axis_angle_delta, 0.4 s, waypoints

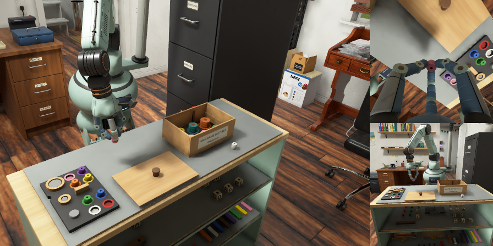R 463 -202 934, 12 13 -98, 30 -95 -9, 17, tips 0 -16 146, 15 8 146, -14 8 147. Base. Camera 1259 -538 1506, -67 53 -52, 59 81 6

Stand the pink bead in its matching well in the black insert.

position: -0.9 -13.9 -3.5; rotation: -0.39 0.11 -0.92 1.5; gripper: 0.3; thumb: 0.0 0.9 -0.4; index: -1.2 -0.7 -0.7; middle: 1.1 -0.8 -0.6
base: 0.0 0.0 0.0
